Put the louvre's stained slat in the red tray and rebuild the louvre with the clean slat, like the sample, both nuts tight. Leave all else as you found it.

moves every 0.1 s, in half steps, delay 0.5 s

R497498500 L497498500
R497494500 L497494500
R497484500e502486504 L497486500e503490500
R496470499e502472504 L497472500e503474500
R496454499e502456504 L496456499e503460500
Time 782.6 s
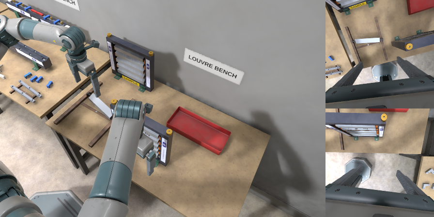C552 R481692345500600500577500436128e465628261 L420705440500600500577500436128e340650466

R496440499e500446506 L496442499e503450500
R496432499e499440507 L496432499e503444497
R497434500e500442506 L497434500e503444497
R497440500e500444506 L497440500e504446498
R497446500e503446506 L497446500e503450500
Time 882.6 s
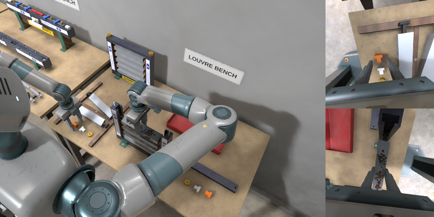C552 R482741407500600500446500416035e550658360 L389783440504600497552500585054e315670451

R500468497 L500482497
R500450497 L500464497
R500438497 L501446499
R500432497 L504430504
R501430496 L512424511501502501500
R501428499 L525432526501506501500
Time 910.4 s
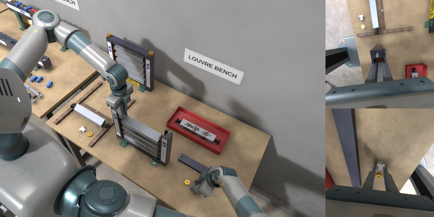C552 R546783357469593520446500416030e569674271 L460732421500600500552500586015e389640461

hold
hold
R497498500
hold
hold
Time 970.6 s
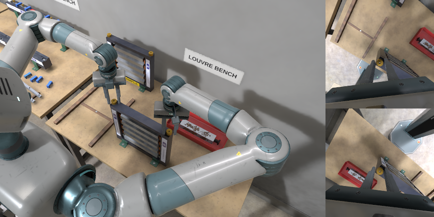C552 R513714387500600500400500495034e567635323 L450713427500600500597500526034e374642464

R499498499500356500500e500510503 L499498499500354500500
R499498499500354500500 L499498499500354500500
R499498499500354500500 L499498499500354500500
R499498499500354500500e500508503 L499498499500354500500
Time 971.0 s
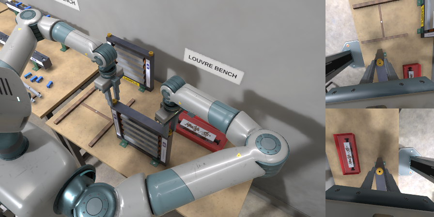C552 R513713388500600500437500422034e568637324 L450714427500600500546500589034e374640464

R499498499500354500500 L499500499501356501500
R497498497500354500500 L497500497501356501500e501484499
R497500497500354500500 L497498497500354500500
R497500497501356499500e499506504 L497498497500354500500
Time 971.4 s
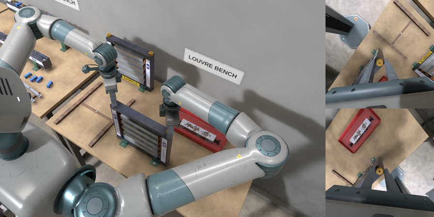C552 R513713387500600500515500401034e568638323 L450713427500600499465501594034e373638463

R499498499501356499500 L499498499500354500500
R497498500501362499500 L499498499500362500500
R499498499499400499500 L499498499500400500500
hold
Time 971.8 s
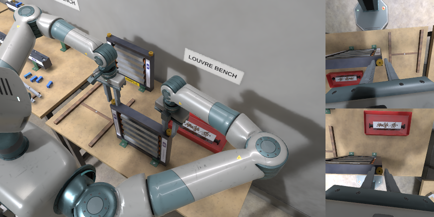C552 R513713387499600500583500445034e568640323 L450714427500600500407500537034e374636463

hold
R497498500500494500500
hold
hold
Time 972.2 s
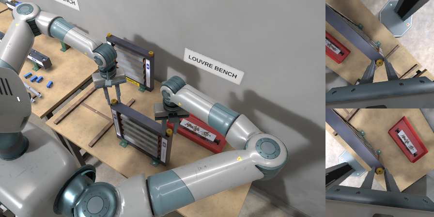C552 R513714387500600501596500528034e569642324 L450714427500600500412500453034e374633462

R497498497
R497498497500524500466 L499498499500522500466e504496498
R497498497500564500500 L499498499500564500500
R499498499500604500500e499492501 L499498499500604500500
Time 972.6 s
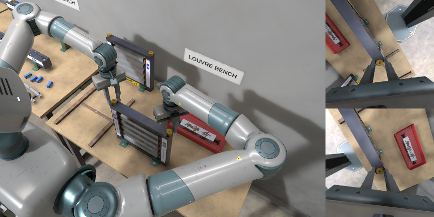C552 R513714388500600500593500537034e568642324 L450714427500600500416500445034e374633462

R499498499500630500500 L499498499500630500500
R499498499500640500500 L499498499500640500500
R499498499501644499500e499492501 L499498499500644500500e499514504
R499498499501644499500 L499498499501644499500
R499498499501646499500e499488501 L499498499501646499500
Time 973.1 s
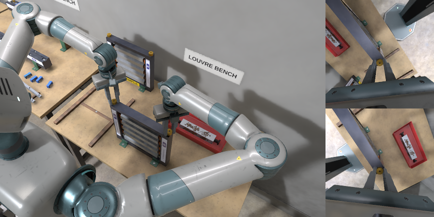C552 R513714388500600500598500518024e568642324 L450714427500600500407500463024e374633462

R500498497501646499500 L499498499500646500500
R500498497501646499500 L499498499500646500500
R500498497501646499500e499490501 L499498499500646500500e497514503
R500498497501646499500 L499498499500646500500
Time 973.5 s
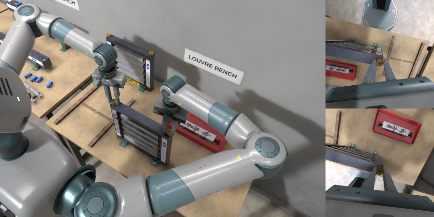C552 R513714388500600500587500451024e568641324 L450714427500600500405500530024e374636463

R500498497501646499500 L497498500500646500500
R500498497501646499500e496490504 L497498500499644499500
R500498497501646499500 L497498500499644499500e496512502
R500498497500644500500 L497498500500646500500
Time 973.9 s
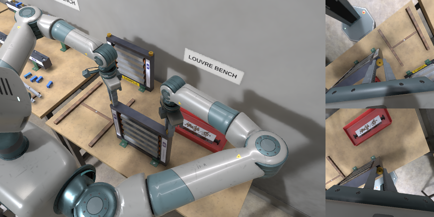C552 R512714388500600500512500401024e568639324 L450714427500600500468500595024e374638463

R500498497500644500500e496490504 L499498499500646500500
R498498496500646500500 L499498499500646500500
R498498496500646500500e496484502 L499498499500646500500
R498498496500646500500 L499498499500646500500
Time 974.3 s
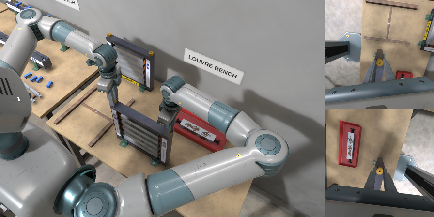C552 R513714388500600500443500418024e568638324 L450714427500600500539500592024e374640463

R498498496500646500500 L499498499500646500500e499512501
R498498496500646500500 L499498499500644500500
R498498496500646500500 L499498499500644500500
R498498496500646500500e496488504 L499498499500646500500e503510500
